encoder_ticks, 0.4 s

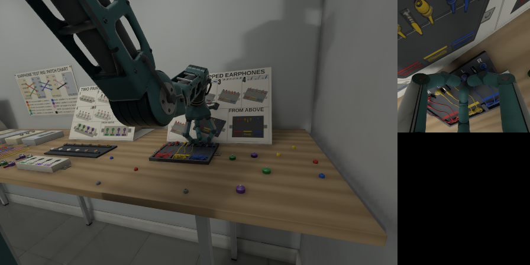R joints -57 25 78 18 -68 152, 330 439 23, 0 0 -100, -12 -99 0, 16, tips 0 -16 136, 14 8 137, -14 8 137. Torso joints 685. Base. Camera 195 -172 255, 20 93 -30, 97 -24 -10
1403,2336,2939,2254,1277,3779,16,0,-16,136,14,8,137,-14,8,137,685,0,0,2048

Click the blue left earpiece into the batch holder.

1396,2320,3009,2261,1222,3775,11,0,-13,136,11,7,137,-11,7,137,685,0,0,2048
